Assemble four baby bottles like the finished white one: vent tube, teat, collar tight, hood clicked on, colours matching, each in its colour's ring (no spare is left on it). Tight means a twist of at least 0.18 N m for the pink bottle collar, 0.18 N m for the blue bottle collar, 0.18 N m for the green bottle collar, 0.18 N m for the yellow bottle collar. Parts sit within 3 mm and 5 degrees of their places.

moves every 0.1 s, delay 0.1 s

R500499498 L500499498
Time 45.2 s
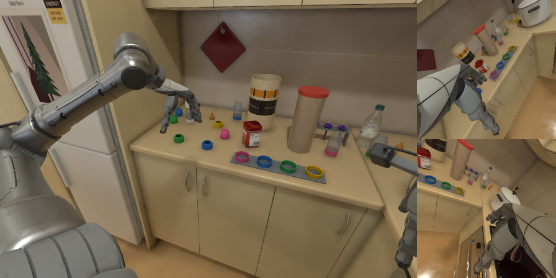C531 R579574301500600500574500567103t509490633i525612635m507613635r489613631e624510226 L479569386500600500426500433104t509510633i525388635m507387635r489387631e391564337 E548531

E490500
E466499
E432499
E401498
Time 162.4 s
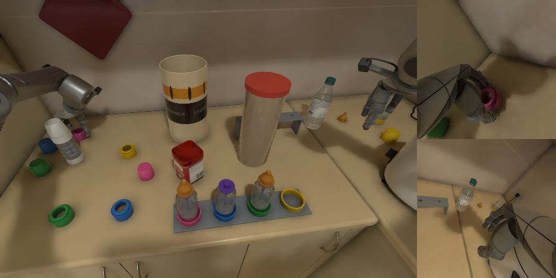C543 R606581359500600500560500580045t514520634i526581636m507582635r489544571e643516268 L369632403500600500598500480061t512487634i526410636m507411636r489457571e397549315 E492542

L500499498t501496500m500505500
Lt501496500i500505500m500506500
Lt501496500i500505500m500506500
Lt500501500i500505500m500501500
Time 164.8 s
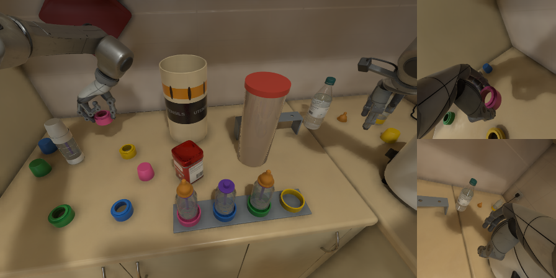C543 R606581359500600500560500580045t514520634i526581636m507582635r489544571e642516269 L411602389500600501597500525048t513483634i526418635m507419635r488454560e411523317 E492542

L541485469499485500500t502477496
L540487467499485500500t502477496
L539488466499485499500t502477496e512490500
L537489464498485499500t502477496e510490499
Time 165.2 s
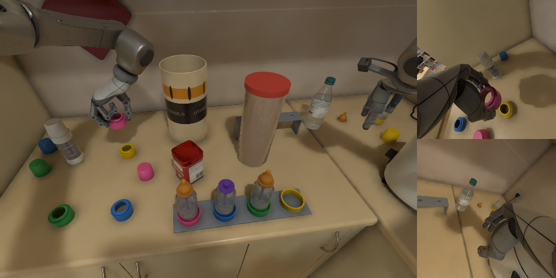C543 R606581359500600500560500580045t514520634i526581636m507582635r489544571e642516269 L429596376499600502589500546048t513483634i526418635m507419635r488454560e415516316 E492542

L536489462498485499500t502477496e507492499
L536490461499485499500t502477496e506493499
L535491461499486499500t502477496
L534491460499486499500t502477496
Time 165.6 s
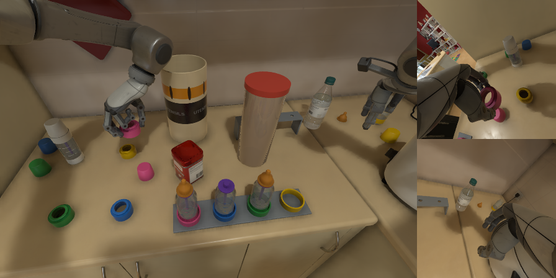C543 R606581359500600500560500580045t514520634i526581636m507582635r489544571e642516269 L445592360499600501577500564048t513483634i526418635m507419635r488454560e416511314 E492542

L534491459499486499500t502477496
L533491459498486499500t502477496
L533491459498487499500t502477496e507493499
L533492459499487499500t502477496e508492499
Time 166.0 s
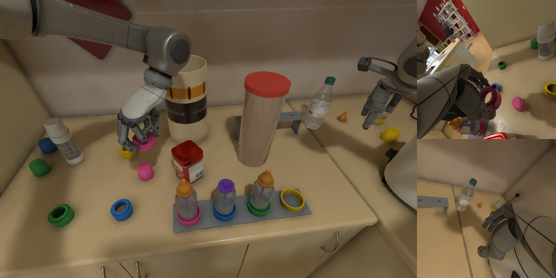C543 R606581359500600500560500580045t514520634i526581636m507582635r489544571e642516269 L460588343499600501563500578048t513483634i526418635m507419635r488454560e418507313 E492542

L534492459499487499500t502477496e508493499
L534491460499488499500t502477496e510494499
L534492462499489499500t502477496e512495500
L532493467498490499500t502477496e513497501
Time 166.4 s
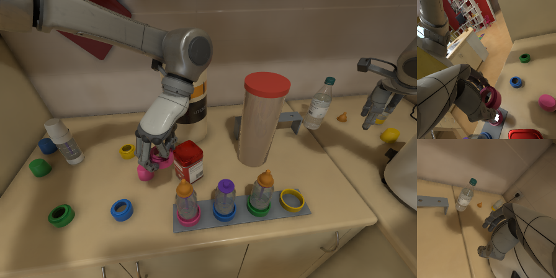C543 R605581359500600500560500580045t514520634i526581636m507582635r489544571e642516269 L475585326499600502548499588048t513483634i526418635m507419635r488454560e422503312 E492542

L527496474498491499500t502477496e512499502
L520501482499493499500t502477496
L513504489500495499500t502477496
L506506494t502477496
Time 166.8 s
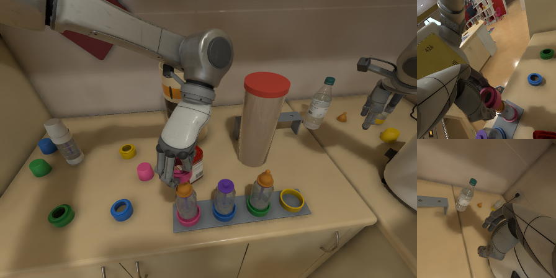C543 R605581359500600500560500580045t514520634i526581636m507582635r489544571e642516269 L485585318499600501538500592048t513483634i526418635m507419635r488454560e426502312 E492542

L501505497499499499500t502477496
L499503498t502477496
L499501498500500499500t502477496
Lt502477496
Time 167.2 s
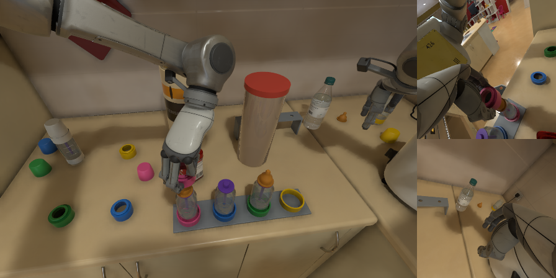C543 R605581359500600500560500580045t514520634i526581636m507582635r489544571e642516269 L485587318500600500537500593048t513483634i526418635m507419635r488454560e426503313 E492542

Lt502477496
L499499499t502477496
Lt502477496
L499500499t502473494i498512498m500514496
L499507499t503466491i498516497m500517495
L498514500t504464491i498517497m500518495
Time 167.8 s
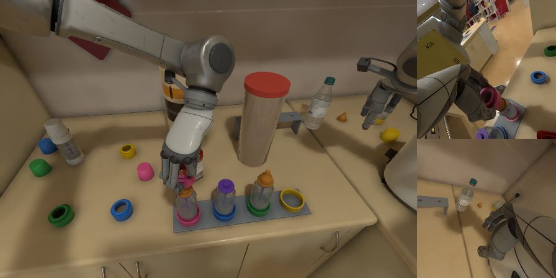C543 R605581359500600500560500580045t514520634i526581636m507582635r489544571e642516269 L485588318500600500537500593048t513482634i526418635m507419635r488454560e426504314 E492542

L498519500t504464490m499519494
L499521499t504464490i497518496
L499521499t504464490
L499518499t504464490
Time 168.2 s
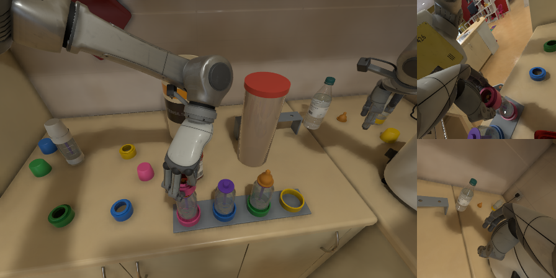C543 R605581359500600500560500580045t514520634i526581636m507582635r489544571e642516269 L485597318500600500537500593047t513482634i526418635m506419635r488454560e427510316 E492542

L499513498t504464490
L499508498t504464490
L499506498500502500500t504464490
L499505499500506500500t503464490
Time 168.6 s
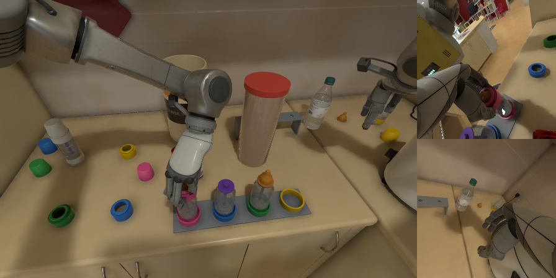C543 R605581359500600500560500580045t514520634i526581636m507582635r489544571e642516269 L485602318500600500538500592047t513482634i526418635m506419635r488454560e428513317 E492542

L499506499500512500500t503464490e512501502
L499507499500517500500t503464490
L498507499501526500500t503464490i498517497m500518495
L498507499501536500500t503464490i498518496
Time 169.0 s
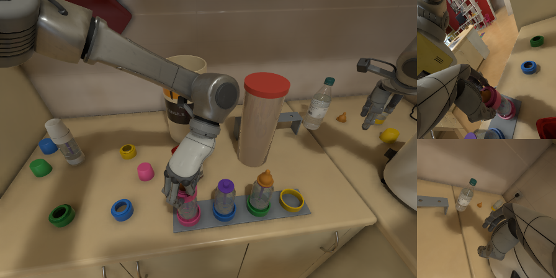C543 R605581359500600500560500580045t514520634i526581636m507582635r489544571e642516270 L485603318500600500561499579047t513482634i526419635m506419635r488454560e433511318 E492542

L498507499500545500500t503464490
L498507499500551501500t503464490e525493497
L498507499501553501500t503464491e523488494
L498507499500554501500t503464491e516487493
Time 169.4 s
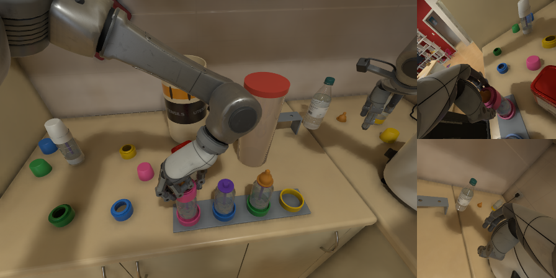C543 R605581360500600500560500580045t514520634i526581636m507582635r489544571e641516270 L484603319501600500598499518047t513483634i526419635m506420635r488454560e441506316 E492542

L498507499500555501500t503464491e508488494
L498507500500555500500t503464491e501488494
L498507500500554500500t503464491
L498507499501554500500t503464491
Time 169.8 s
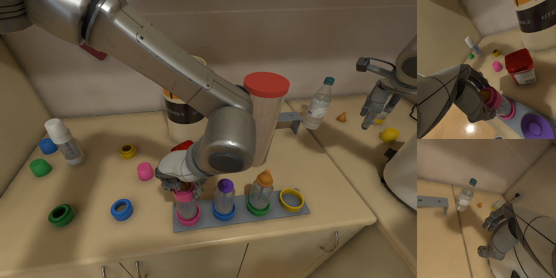C542 R605581360500600500560500580045t514520634i526581636m507582635r489544571e641516270 L484603319500600500580499440047t513483634i526419635m506420635r488454560e440499312 E492542

L498507499501554500500t503463490i498517497
L498507500500555500500t503463490e469493492
L498507500500555500500t503463491e462495490
L498507499500554500500t503463491e455499490
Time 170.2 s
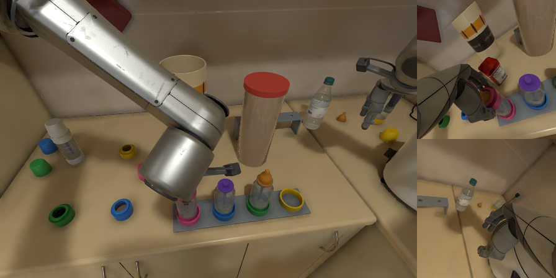C542 R605581360500600500560500580045t514520634i526581636m507582635r489544571e641516270 L484603320500600500510500400047t513483634i526419635m506420635r488454560e425493308 E492542

L498507499500554500500t503463491e452501487
L498507499500554500500t503464491e458499485
L498507499500554499500t503463491e476491484
L499508499500555499500t503464491e510477485
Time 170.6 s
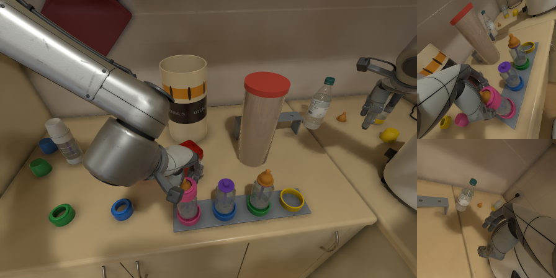C542 R606581360500600500560500580045t514520634i526581636m507582635r489544571e642516270 L485603320499600500434500425047t513483634i526419635m506420635r488454560e410489299 E492542

L500507500500554499500t503463491
L500507500500554499500t503464491
L499507500499554500500t503463491
L497507500499554501500t504463491
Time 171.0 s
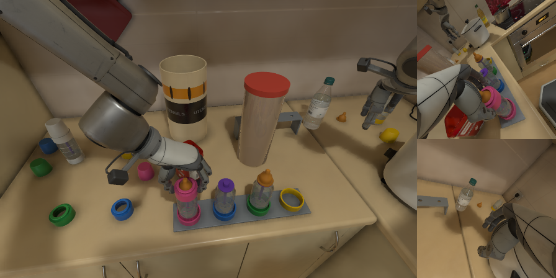C542 R606581360500600500560500580045t514520634i526581636m507582635r489544571e642516270 L485603320500600501400500498047t513483634i526419635m506420635r488454560e430478296 E492542

L497507499499554500500t504463491
L497507499500553500500t504463491m500517495e531517518
L498507499500547501500t504463490e537515514
R500499499 L499507499500540501500t503464490e542513509
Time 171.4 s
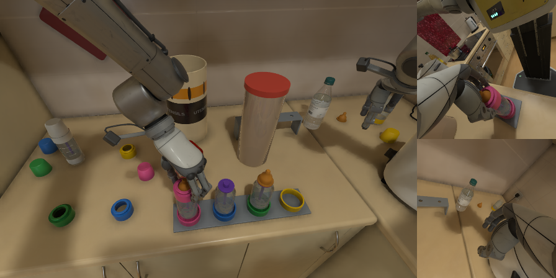C543 R605581360500600500560500580045t514520634i526581636m507582635r489544571e642516270 L485603319501600500427500569047t513483634i526419635m506420635r488454560e443482300 E492542

L499507499500530501500t503464490e536511506
L499507500500521501500t503464490e527509504
L498506500500511501500t503464491e517508504
L498506500500504501500t503464491
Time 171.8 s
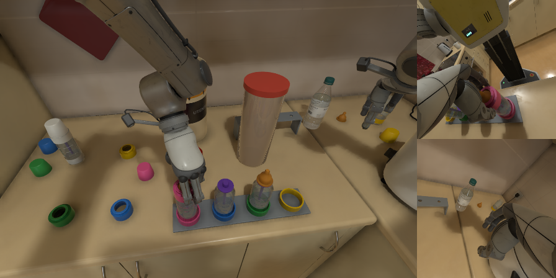C543 R605581360500600500560500580045t514520634i526581636m507582635r489544571e641516270 L485603319500600500454500589047t513483634i526419635m506420635r488454560e453484301 E492542

Lt503464491
Lt503464490
Lt502472494i499513497m500513496
L499502499t501490499i499504499m500505499
L499498499t500501500i499500500m500500501
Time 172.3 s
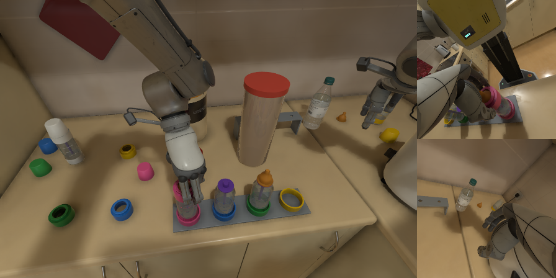C543 R605581360500600500560500580045t514520634i526581636m507582635r489544571e642516270 L485603319500600500454500589048t513483634i526418635m506419635r488454560e454484300 E492542

L499497499i499500500m500500501
L499498499501498500500i500499500m500499500
L499499499501487500500t500500499
L499499498500473500500t500502500i500497500m500497499
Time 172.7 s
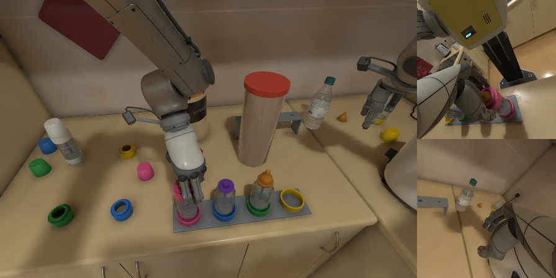C543 R605581359500600500560500580045t514520634i526581636m507582635r489544571e642516269 L485603319500600500447500585052t513485634i526417635m506417635r488454560e452482299 E492542

L498499499500460499500t499505500i500493500m500494499r500501503e481491495
L498500499501450499500t499506500i500492500m501491500r500501506
L498499499500446500500t499503500i500495500m501494500r500501507
L499499499500446499500r501501506
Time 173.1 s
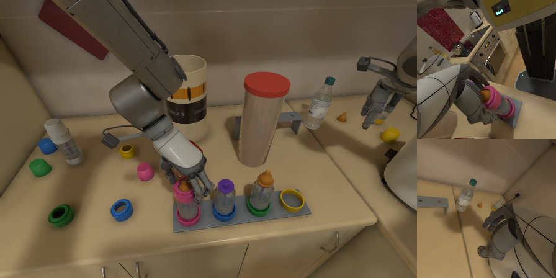C543 R605581359500600500560500580045t514520634i526581636m507582635r489544571e642516269 L485603319499600500405499530065t512491634i526409635m507409635r488455565e443477295 E492542

L500499500501446499500t500499500r501501505
L499499500501447499500
L498500498500451499500r500501502e414534511
L496500497499455500500e420549517
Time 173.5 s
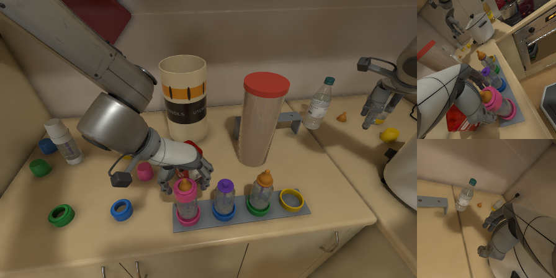C543 R605581360499600500560500580045t514520634i526581636m507582635r489544571e641516270 L485603319499600499412499453065t512490634i526409635m507409635r489456570e416482295 E492542

L496498500501454500500r500500501e455547520
L499497500502450500500e496531523
L502497499502447500500
L502499498501446500500e547509523
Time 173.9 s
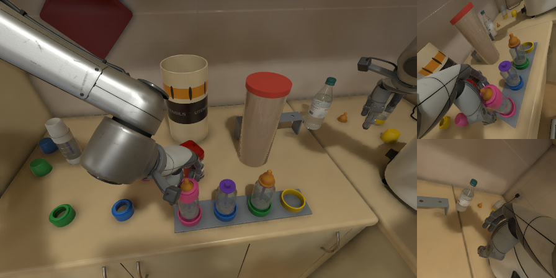C543 R606581359500600500560500580045t514520634i526581636m507582635r489544571e643516269 L485603319500600499468499405065t512490634i526409635m507409635r489456571e411496304 E492542

L501500498501446500500
L499500499501446501500e554507516
L498500498501446501500
L499499498501446501500
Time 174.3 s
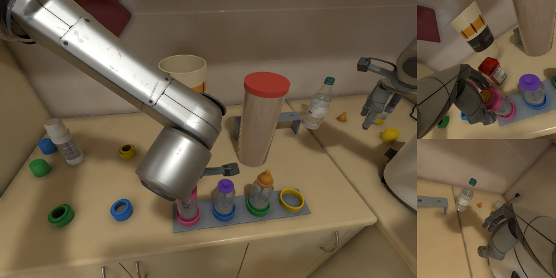C543 R605581359500600500560500580045t514520634i526581636m507582635r489544571e642516269 L484603319501600500548499412065t512490634i526409635m507409635r489456571e431498311 E492542

L500500498500446501500e531515510
L501500498500446501500
L501500499500446501500
L501500499499446500500
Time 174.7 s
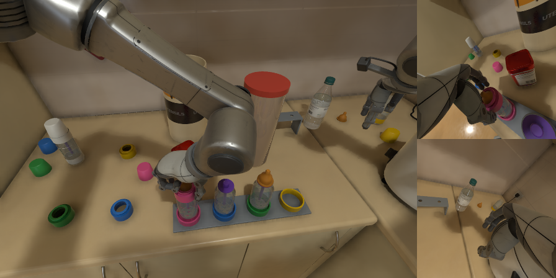C543 R605581359500600500560500580045t514520634i526581636m507582635r489544571e641516269 L484602318500600501597500476065t512490634i526409635m507409635r489456571e440505315 E492542

L500500499499446499500e497518508
L499500499500446500500
L500500499500446500500
L500500499500445499500
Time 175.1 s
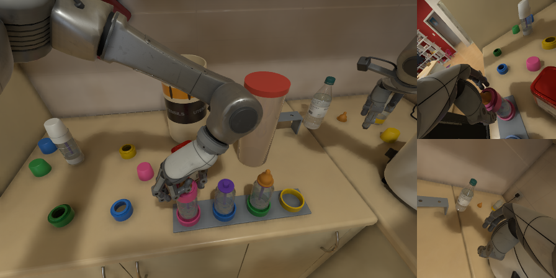C543 R605581359500600500560500580045t514520634i526581636m507582635r489544571e642516269 L484602318499600500583500555065t512490634i526409635m507409635r489456571e436512318 E492542

L500500500500445499500
L500500500500446499500
L499500499500451499500t501496500i500504500m500503500
L499499499500460499500t501494500i500506500m500505500
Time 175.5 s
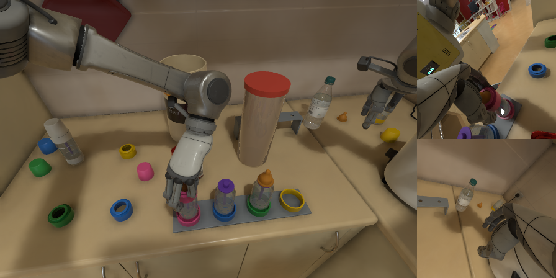C543 R605581359500600500560500580045t514520634i526581636m507582635r489544571e642516269 L485603318499600500519500598064t512489634i526410635m507409635r489456571e422517318 E492542

L500499500500473499500
L500499500500488499500t501495500i500505500m500505500
L500499499500497499500i500505500m500505500
Lt501496500i500505500
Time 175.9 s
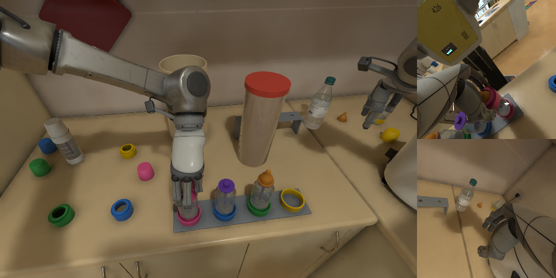C543 R606581359500600500560500580045t514520634i526581636m507582635r489544571e642516269 L485602318499600500494500600052t513484634i526416635m507415635r489456571e416517317 E492542

L499500499500500499500t500499500i499500500m500499500
L499499499t501486499i499505500m500505499r500500498
L499500499500502500500t502473495i499511498m499511497r500500497
L499504499500504500500t503466492i499517497m499516496r500500497
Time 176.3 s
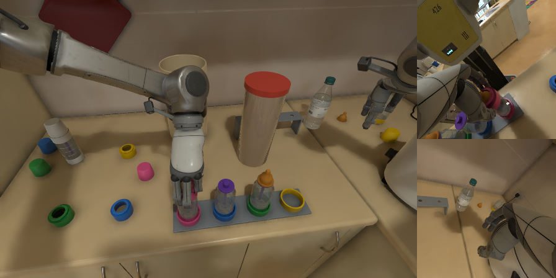C543 R606581359500600500560500580045t514520634i526581636m507582635r489544571e642516269 L485602318500600500495500600049t513482634i525417636m507416635r489456570e416518317 E492542

L500506498500509500500t503468491r500500497
L499507498500514500500t503466491i498519497m500517496r500500497
L499508499500522500500t503466491r500500497
L498508499501531500500t503466491r500500497
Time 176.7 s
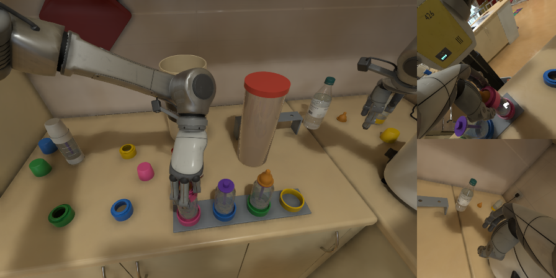C543 R606581359500600500560500580045t514520634i526581636m507582635r489544571e642516269 L485603319500600500517500599048t513482634i526418635m507418635r489456566e421518319 E492542

L498508498501540500500t503465491r500499497
L498508499500549501500t503465491r500499497e536497504
L498508499500553501500t503465491r500499497e536492501
L498508498500555501500t503465491
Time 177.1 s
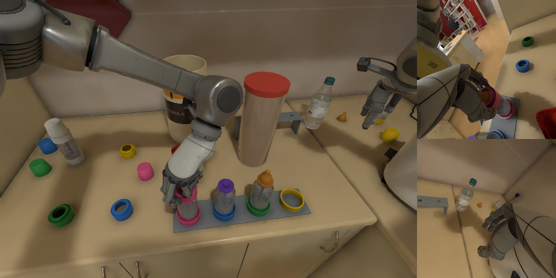C543 R605581360500600500560500580045t514520634i526581636m507582635r489544571e642516270 L485603319501600500576500565048t513482634i526418635m507418635r489455562e433515319 E492542

L498507498501555501500t503465491r500499498
L497508499501555501500t503465491
L497508499500554501500t503465491r499499499
L498508499500555501500t503464491e505487495
